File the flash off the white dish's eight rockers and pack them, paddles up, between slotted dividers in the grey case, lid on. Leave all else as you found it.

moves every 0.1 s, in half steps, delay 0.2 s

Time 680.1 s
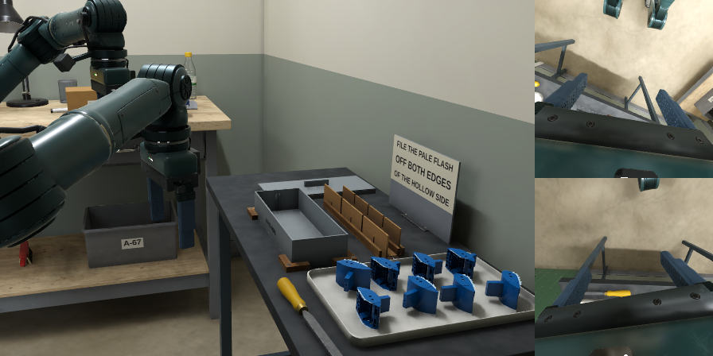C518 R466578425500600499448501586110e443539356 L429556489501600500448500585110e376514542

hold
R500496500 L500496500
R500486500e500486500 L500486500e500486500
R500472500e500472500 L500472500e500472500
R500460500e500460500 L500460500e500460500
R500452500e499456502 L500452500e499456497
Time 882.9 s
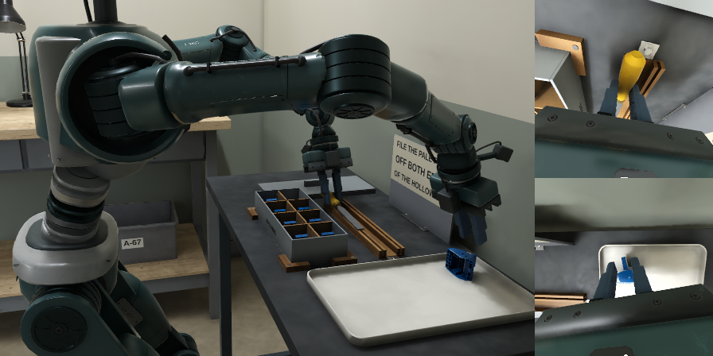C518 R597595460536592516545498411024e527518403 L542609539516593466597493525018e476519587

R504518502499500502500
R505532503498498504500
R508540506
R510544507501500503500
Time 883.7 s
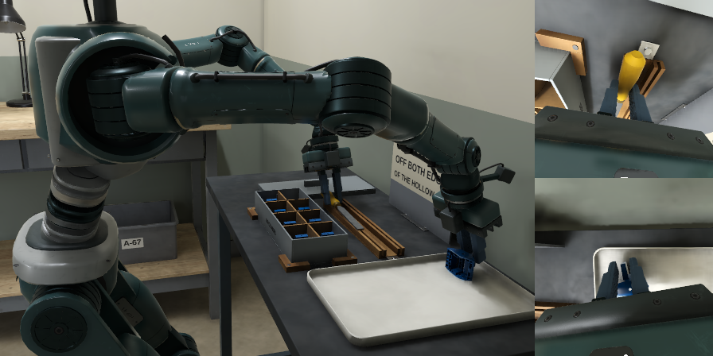C518 R599606462533593516546499411019e529526408 L542609539516593466597493525018e476519587

hold
hold
R500500500500500500481
hold
hold
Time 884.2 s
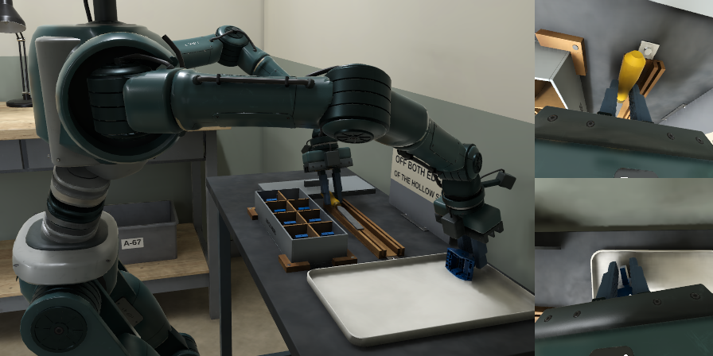C518 R600607462533593516546499411019e530527409 L542609539516593466597493525018e476519587

L499510502
hold
hold
hold
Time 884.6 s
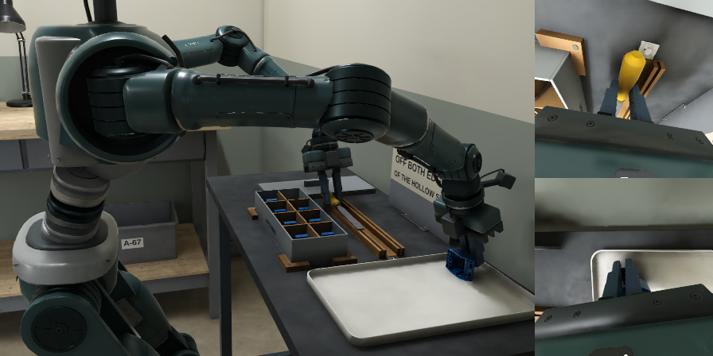C518 R600607462533593516546499411007e530527408 L542609539516593466597493525018e476519587

hold
R496498498500496500500
R488494497500490500500
R474490490500476500500
R457490483500464500500
R443494476502452501500
R437500473502448501500
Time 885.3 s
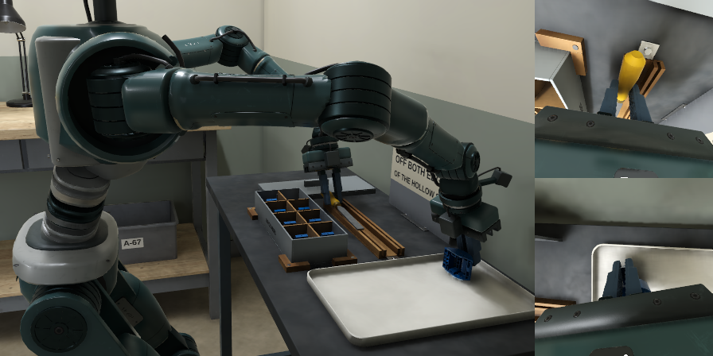C518 R596606460531593520556498417007e528525401 L542609539516593466597493525018e476519587

R445506477502454501500
R457508483502466501500
R476508491502480501500
R489508495500490500500
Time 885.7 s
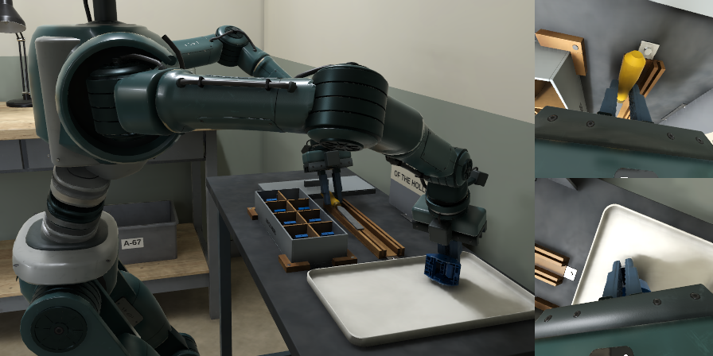C518 R584606455523593530581499441007e523526389 L542609539516593466597493525018e476519587

hold
R500504500
hold
hold
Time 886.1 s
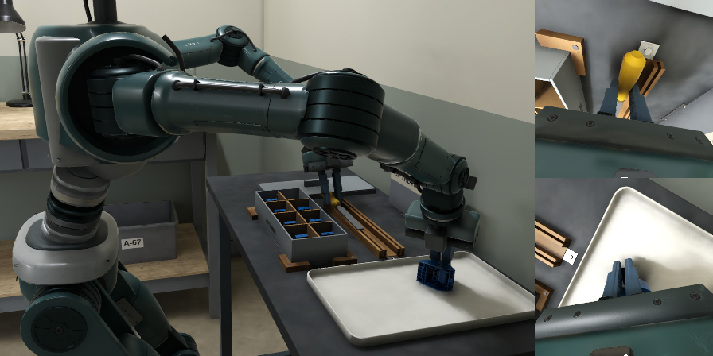C518 R582607454520593531584499446007e522527388 L542609539516593466597493525018e476519587

R501500503499500502512
hold
R502500501
hold
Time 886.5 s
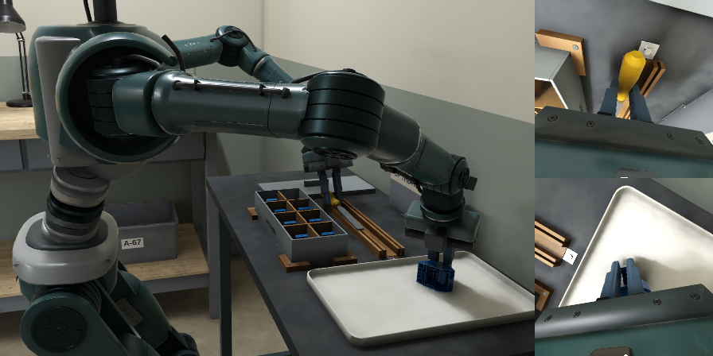C518 R581607454520593531584500446015e523527388 L542609539516593466597493525018e476519587

hold
R499502497491500505500
R498504495481500513500
R497506492463500523500
R493508490450500532500
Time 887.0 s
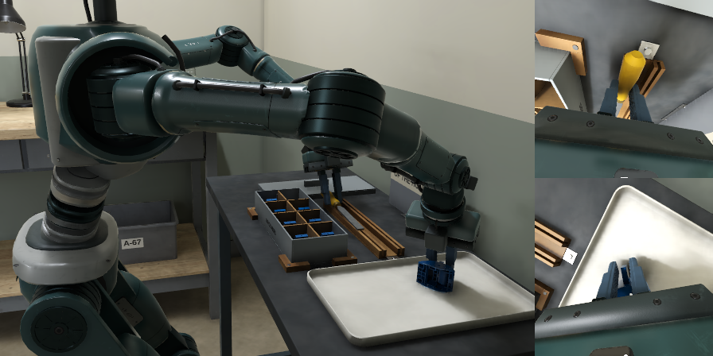C518 R581608454518595527584500446019e524526391 L542609539516593466597493525018e476519587

R493508490441500537500
R495506491443498538500
R497504497455498530500
R498504499471500520481
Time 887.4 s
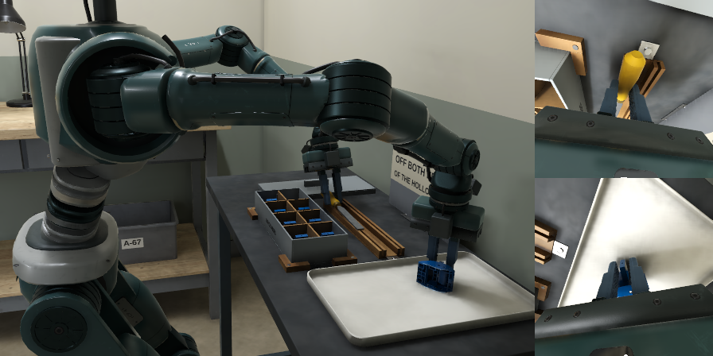C518 R580608452495600492584500446019e530527415 L542609539516593466597493525018e476519587

R501502498485500509500 L499508502
hold
hold
hold
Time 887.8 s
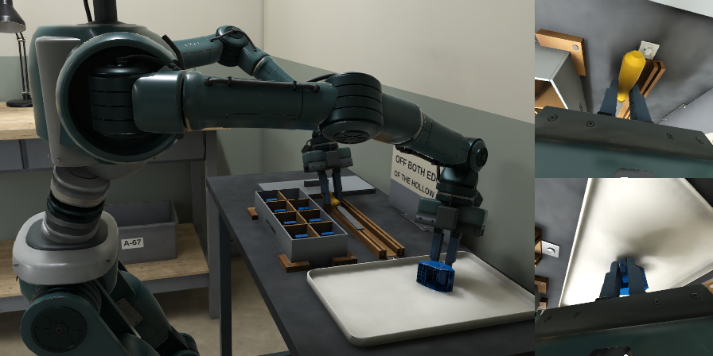C518 R580608452483595474584500447008e531531426 L542609539516593466597493525018e476519587

hold
hold
R500502500 L499510502
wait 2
R502492501
R501480503
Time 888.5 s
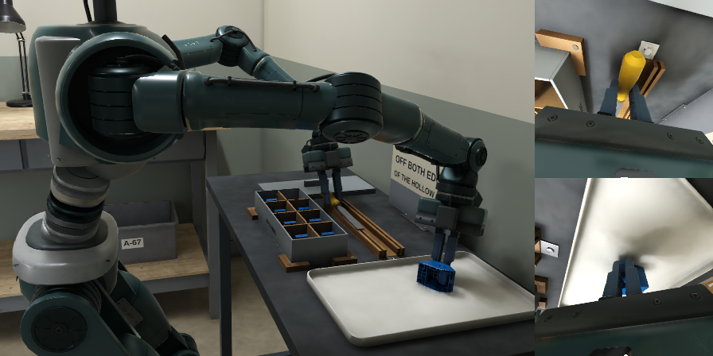C518 R580608451484595474585500447007e531531426 L542609539516593466597493525018e476519587

R498466510504496495500
R493458521510490492500e499450469
R485456537521482483500
R475462554533476476500
